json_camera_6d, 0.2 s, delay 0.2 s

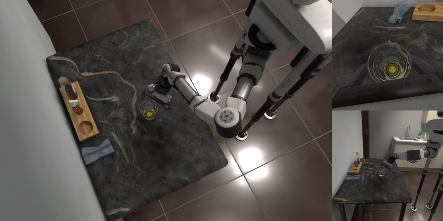R -76 9 1380, -43 80 41, -83 -53 18, 110. Base. Camera 2102, 2 -34 -94
{"arm": {"position": [-0.076, 0.009, 1.380], "rotation": [-0.367, 0.261, -0.893, -0.825, -0.534, 0.184], "gripper": 0.110}, "base": [0.000, 0.000, 0.000]}

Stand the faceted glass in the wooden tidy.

{"arm": {"position": [-0.076, 0.009, 1.380], "rotation": [-0.368, 0.261, -0.892, -0.825, -0.535, 0.184], "gripper": 0.070}, "base": [0.000, 0.000, 0.000]}
